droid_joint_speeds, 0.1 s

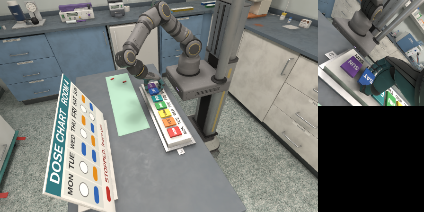R joints 4 40 48 85 -4 95 -135, 350 214 50, -1 -1 -100, -100 1 1, 41, tips 13 12 104, 17 65 105, 3 66 105. Torso joints 496. Base. Camera 523 845 536, -22 -71 -67, -95 32 -2

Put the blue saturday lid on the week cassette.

[0.00, 0.00, 0.00, 0.00, 0.00, 0.00, 0.00, 0.68, 0.000, 0.000, 0.000, 0.000, 0.000, 0.000, 0.000, 0.000, 0.000, 0.000, 0.000, 0.000, 0.00]
